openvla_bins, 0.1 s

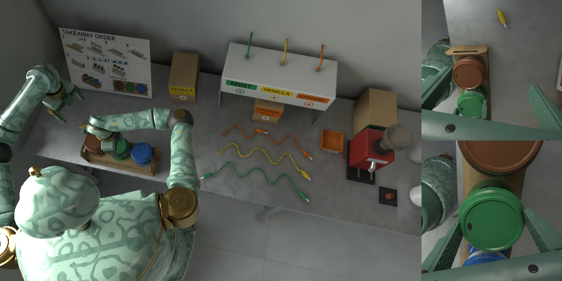R -399 22 1200, -2 36 93, -9 -93 36, 83. L -540 -125 1101, -2 37 93, 46 -82 34, 101. Base. Camera 1277, 1 -37 -93

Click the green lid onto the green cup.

128 127 127 128 128 128 188 128 128 128 128 128 128 235 128 128 128
